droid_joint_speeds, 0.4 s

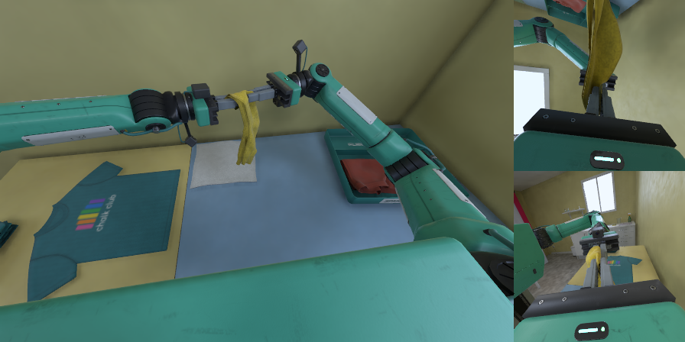R joints 60 37 -47 95 145 -65 116, 563 -54 349, -29 96 0, 96 29 1, 6. L joints 102 45 -103 118 -116 -2 -150, 556 -23 344, 28 -95 -11, 96 28 0, 4. Torso joints 562. Base. Head -8 52. Camera 130 -10 586, 61 -8 -79, -14 -99 0

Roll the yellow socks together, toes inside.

[0.00, 0.00, 0.00, 0.00, 0.00, 0.00, 0.00, 0.95, 0.00, 0.00, 0.00, 0.00, 0.00, 0.00, 0.00, 1.00, 0.000, 0.000, 0.000, 0.000, 0.00, 0.00]
